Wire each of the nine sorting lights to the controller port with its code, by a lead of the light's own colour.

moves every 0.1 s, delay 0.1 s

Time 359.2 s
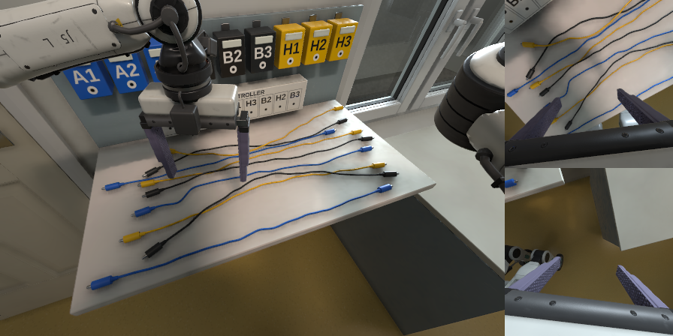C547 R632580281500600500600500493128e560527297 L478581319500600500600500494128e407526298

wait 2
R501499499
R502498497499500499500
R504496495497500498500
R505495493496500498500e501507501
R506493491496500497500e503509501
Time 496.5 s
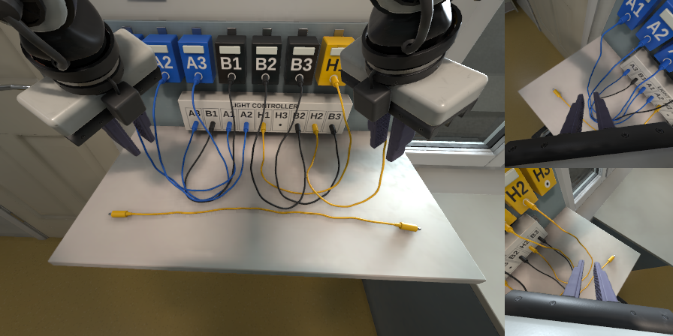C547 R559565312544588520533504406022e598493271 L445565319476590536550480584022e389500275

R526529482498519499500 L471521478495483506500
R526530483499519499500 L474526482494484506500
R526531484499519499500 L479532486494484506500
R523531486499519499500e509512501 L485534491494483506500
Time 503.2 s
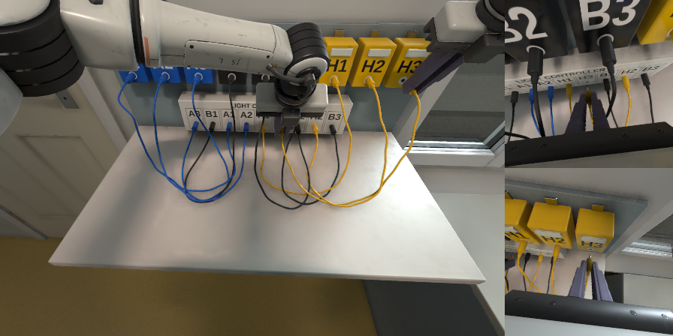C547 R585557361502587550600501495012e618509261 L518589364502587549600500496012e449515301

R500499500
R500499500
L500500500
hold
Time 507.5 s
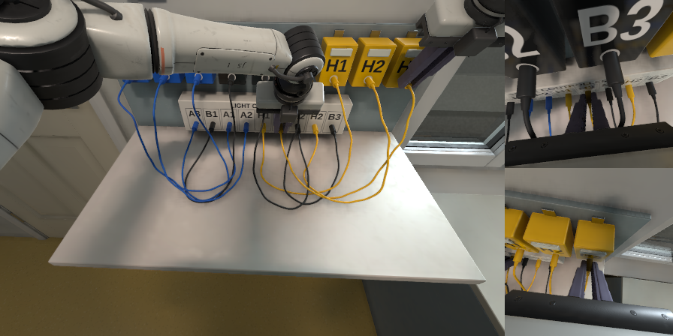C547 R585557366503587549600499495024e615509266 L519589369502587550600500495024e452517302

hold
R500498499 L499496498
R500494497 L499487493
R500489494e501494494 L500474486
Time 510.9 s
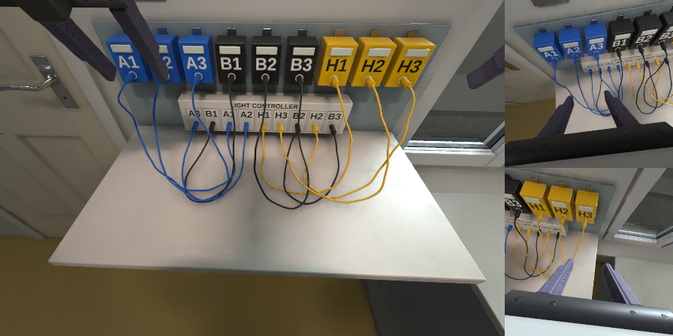C547 R591537327503587549600500495070e630510239 L456537333502587550600500496070e387499272

hold
hold
hold
hold
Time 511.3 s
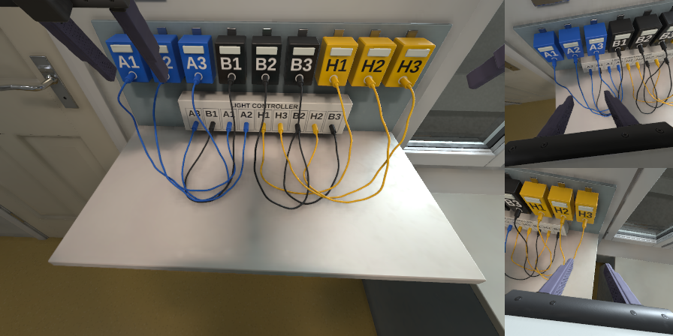C547 R591537327503587549600500495070e630510239 L456537333502587550600500496070e387499272

hold
hold
hold
hold
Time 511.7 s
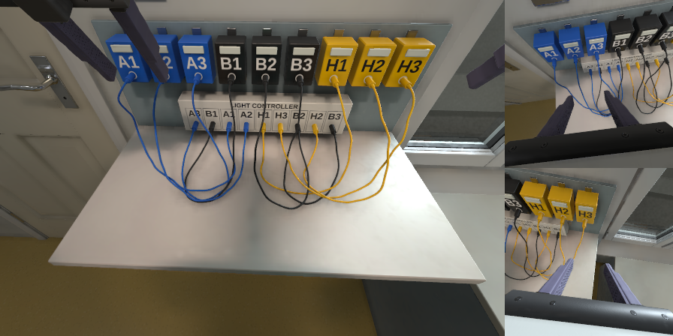C547 R591537327503587549600500495070e630510239 L456537333502587550600500496070e387499272

done
